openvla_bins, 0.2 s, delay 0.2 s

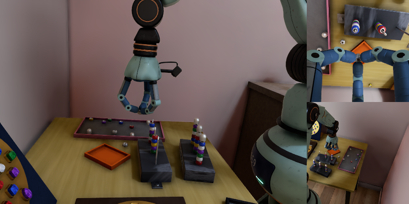R -35 27 601, -9 96 27, -28 23 -93, 10, tips 0 -13 133, 12 7 133, -11 6 133. Base. Camera 1150, 9 -95 -29

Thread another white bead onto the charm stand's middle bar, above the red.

136 136 122 130 134 131 11 128 128 128 128 128 128 128 128 128 128 128 128
